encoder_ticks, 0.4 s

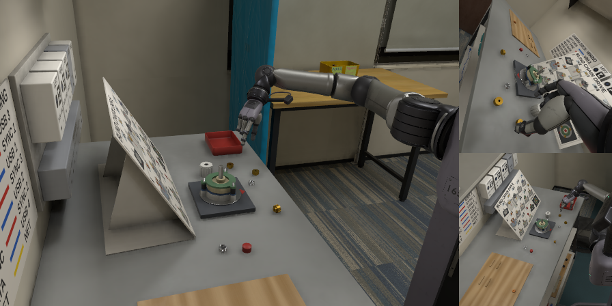R joints 96 125 89 85 -50 -77 -74, 243 -550 97, 16 5 -99, 86 49 17, 42, tips 12 2 105, 13 77 105, 5 36 63, -8 34 56. Torso joints 661. Base. Camera 872 263 546, -51 -74 -43, -83 56 4
3139,3469,3064,3014,1477,1176,1202,42,12,2,105,13,77,105,5,36,63,-8,34,56,661,0,0,2048

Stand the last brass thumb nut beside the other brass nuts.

3221,3561,3076,3257,1489,1170,1016,24,13,17,104,13,63,105,5,36,61,-8,34,55,661,0,0,2048
